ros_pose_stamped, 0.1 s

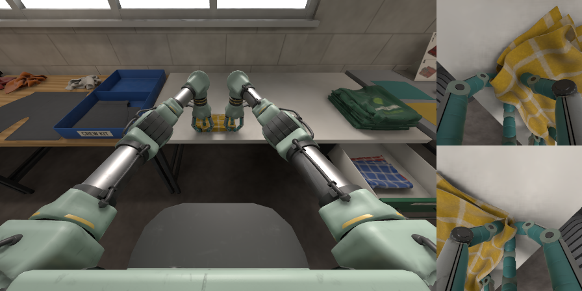R 664 -72 837, 1 3 -100, -100 -1 -1, 14, tips 0 -18 146, 13 8 147, -10 7 147. L 664 73 837, 1 -2 -100, 100 0 1, 34, tips 0 27 147, 21 -12 147, -21 -12 147. Base. Head 0 49. Camera 105 0 1341, 66 0 -75, 0 -100 0
right_pose: {position: {x: 0.6640, y: -0.0717, z: 0.8369}, orientation: {x: -0.711, y: 0.703, z: 0.009, w: 0.014}}
right_gripper: {position: 0.0142}
right_thumb: {thumb_x: 0.0000, thumb_y: -0.0182, thumb_z: 0.1465}
right_index: {index_x: 0.0125, index_y: 0.0076, index_z: 0.1471}
right_middle: {middle_x: -0.0105, middle_y: 0.0067, middle_z: 0.1470}
left_pose: {position: {x: 0.6635, y: 0.0732, z: 0.8369}, orientation: {x: 0.706, y: 0.708, z: -0.005, w: 0.011}}
left_gripper: {position: 0.0343}
left_thumb: {thumb_x: 0.0000, thumb_y: 0.0267, thumb_z: 0.1467}
left_index: {index_x: 0.0209, index_y: -0.0122, index_z: 0.1466}
left_middle: {middle_x: -0.0212, middle_y: -0.0122, middle_z: 0.1468}
base: {forward: 0.0000, left: 0.0000, turn_left: 0.000}
head: {pan: 0.000, tilt: 0.849}

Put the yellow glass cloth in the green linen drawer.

right_pose: {position: {x: 0.6645, y: -0.0712, z: 0.8350}, orientation: {x: -0.711, y: 0.703, z: 0.010, w: 0.012}}
right_gripper: {position: 0.0039}
right_thumb: {thumb_x: 0.0000, thumb_y: -0.0140, thumb_z: 0.1464}
right_index: {index_x: 0.0075, index_y: 0.0046, index_z: 0.1461}
right_middle: {middle_x: -0.0055, middle_y: 0.0027, middle_z: 0.1460}
left_pose: {position: {x: 0.6639, y: 0.0728, z: 0.8350}, orientation: {x: 0.706, y: 0.708, z: -0.005, w: 0.010}}
left_gripper: {position: 0.0250}
left_thumb: {thumb_x: 0.0000, thumb_y: 0.0217, thumb_z: 0.1467}
left_index: {index_x: 0.0169, index_y: -0.0092, index_z: 0.1466}
left_middle: {middle_x: -0.0162, middle_y: -0.0093, middle_z: 0.1468}
